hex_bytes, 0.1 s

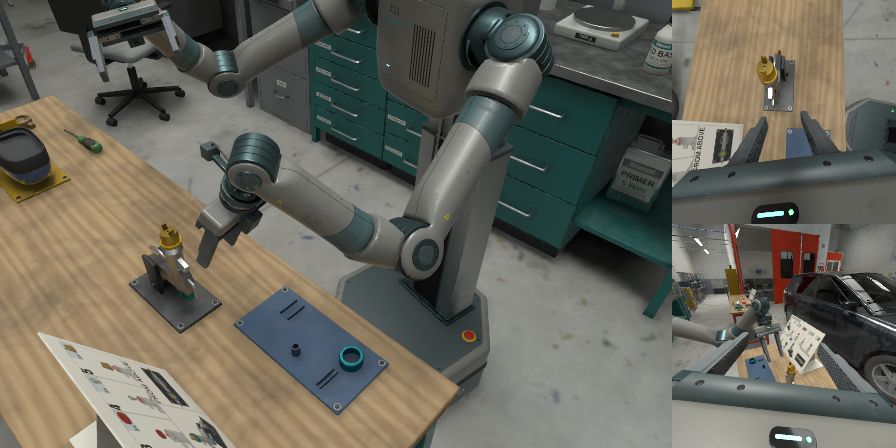R -365 425 947, 38 19 -91, -92 15 -35, 128. L -215 678 706, -37 90 23, 54 1 84, 61. Base. Camera 889, 0 66 75, 100 -1 0

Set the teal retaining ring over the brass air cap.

8027FD8058008008000006F985B8097A079E8C7852800800800
